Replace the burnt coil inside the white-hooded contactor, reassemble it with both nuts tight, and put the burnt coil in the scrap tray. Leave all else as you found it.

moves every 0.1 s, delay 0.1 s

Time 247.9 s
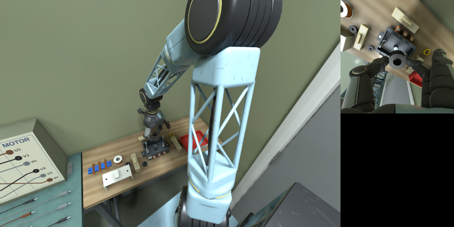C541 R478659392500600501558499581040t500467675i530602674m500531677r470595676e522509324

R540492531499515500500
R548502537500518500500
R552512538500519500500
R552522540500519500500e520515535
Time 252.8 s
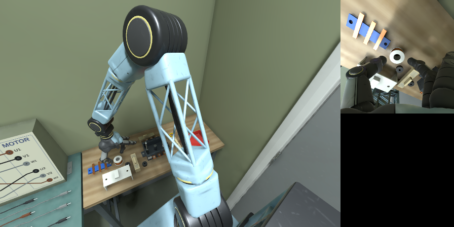C541 R422681370500600500556500583056t500459675i530622659m500538678r470622659e489522345

hold
hold
R501505499500499500500
R501511499
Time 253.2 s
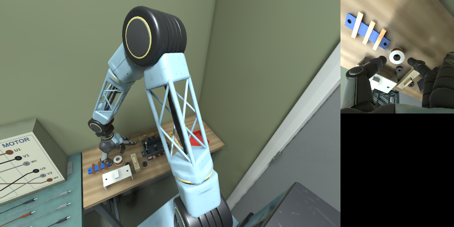C541 R422682370500600500556500583056t500459675i530623658m500538678r470622659e489522345

R501515499
R500514500
R501511500
R500507500
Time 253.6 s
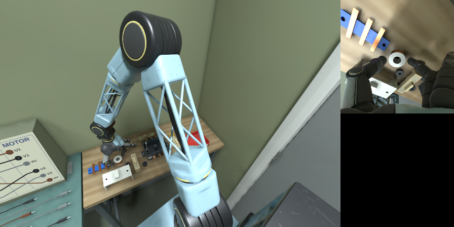C541 R422687370500600500555500583056t500459675i530623658m500538678r470622659e486524347

hold
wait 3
Rt500501500i500501499m500499500r500502498
Rt500505500m500495500
Rt500508500m500492500
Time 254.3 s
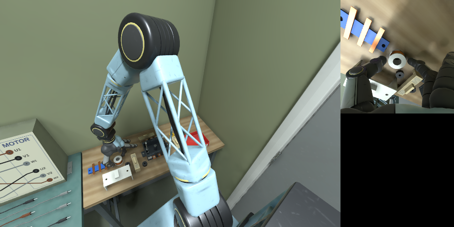C541 R422689370500600500555500583055t500460675i530623659m500538678r470622660e485525348

Rt500506500i500502498m500495500
Rt500506499i500501499m500491498r500502498
Rt500514497i500498502m500478494r500499501
Rt500522493i500495504m500466487r500495504
Rt500523493i500492506m500466487r500493506
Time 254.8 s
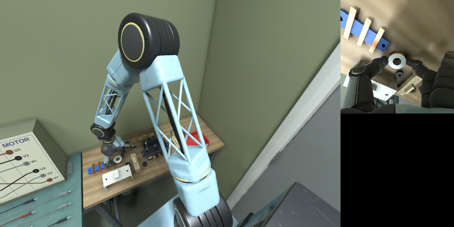C541 R422689370500600500555500583042t500466675i530620661m500531677r470620661e485525348

Rt500525492i500492506m500465486r500492506
R500498500i500495504r500492506
R500494500t500524492i500498501r500493505
R500484500
